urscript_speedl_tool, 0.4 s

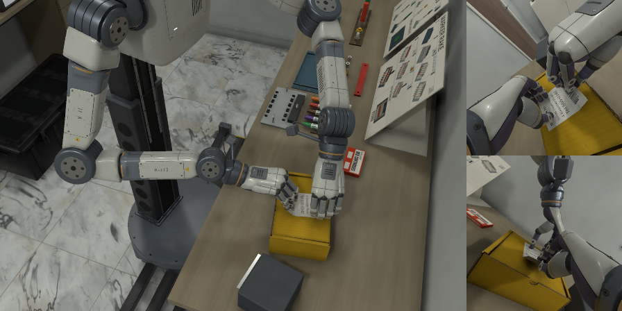R 141 882 659, 56 82 -11, 81 -57 -16, 0, tips 15 36 125, 21 49 125, 4 53 125, -13 49 121, -27 51 109. L 211 897 645, 1 100 0, 19 0 98, 32, tips 14 -23 125, 21 -71 125, 4 -70 125, -13 -71 122, -27 -73 109. Base. Camera 986, 0 74 67, 100 0 0

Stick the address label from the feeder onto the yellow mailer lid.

speedl(in_tool([0.000, -0.005, -0.006, 0.10, 0.01, 0.01]), a=5) # right
rq_move(201) # right
set_thumb([0.002, -0.020, -0.002]) # right
set_index([-0.001, 0.022, -0.002]) # right
set_middle([0.000, 0.015, 0.000]) # right
set_ring([0.002, 0.023, 0.000]) # right
set_little([0.000, 0.026, 0.001]) # right
speedl(in_tool([0.000, 0.000, 0.000, 0.00, 0.00, 0.00]), a=5) # left
rq_move(168) # left
set_thumb([0.003, -0.002, 0.000]) # left
set_index([0.000, 0.003, 0.000]) # left
set_middle([0.000, -0.003, 0.000]) # left
set_ring([0.000, 0.000, 0.000]) # left
set_little([0.000, 0.000, 0.000]) # left
set_base([0.000, 0.000, 0.000])
